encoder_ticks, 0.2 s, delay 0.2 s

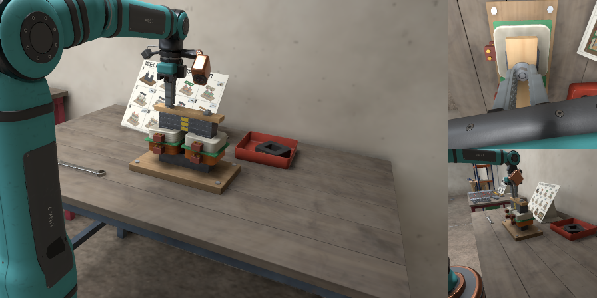R joints -14 -4 100 0 85 83, 596 132 225, 0 0 -100, 93 36 0, 17. Camera -224 -523 520, 81 44 -39, 51 -86 8
1891,1998,3182,2047,3013,2991,17

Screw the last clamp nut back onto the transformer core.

1892,1999,3182,2049,3013,3645,13
